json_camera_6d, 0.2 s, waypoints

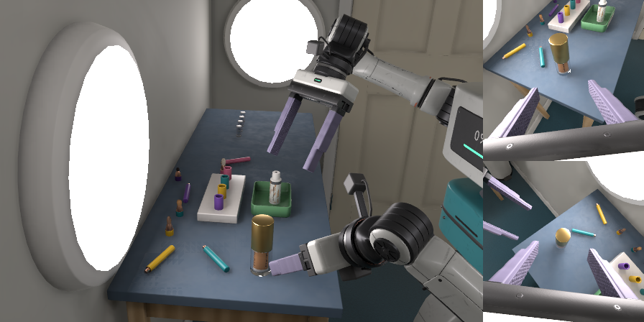R 98 -9 906, -42 91 5, -62 -32 71, 90. L 104 172 808, -37 32 87, 88 -17 44, 90. Base. Camera 590, 2 -92 -40
{"right": {"position": [0.098, -0.009, 0.906], "rotation": [-0.664, -0.265, -0.700, -0.622, -0.324, 0.713], "gripper": 0.090}, "left": {"position": [0.104, 0.172, 0.808], "rotation": [-0.284, -0.934, 0.217, 0.884, -0.168, 0.436], "gripper": 0.090}, "base": [0.000, 0.000, 0.000]}

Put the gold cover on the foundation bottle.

{"done": true}
